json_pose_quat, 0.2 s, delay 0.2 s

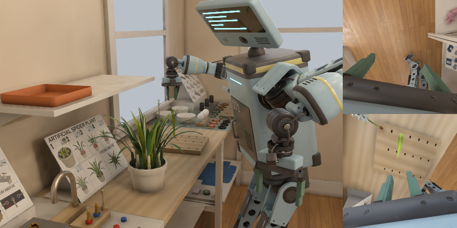R 320 -590 288, 0 3 -100, -99 -10 0, 31. L 137 524 227, -1 2 -100, 63 -78 -2, 110. Base. Camera 517 1375 686, -9 -97 -24, -99 10 -2
{"right": {"position": [0.320, -0.590, 0.288], "rotation": [0.010, -0.742, 0.670, 0.010], "gripper": 0.031}, "left": {"position": [0.137, 0.524, 0.227], "rotation": [0.010, -0.943, -0.334, 0.000], "gripper": 0.110}, "base": [0.000, 0.000, 0.000]}

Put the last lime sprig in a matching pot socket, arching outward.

{"right": {"position": [0.312, -0.646, 0.261], "rotation": [0.008, -0.598, 0.801, 0.007]}}
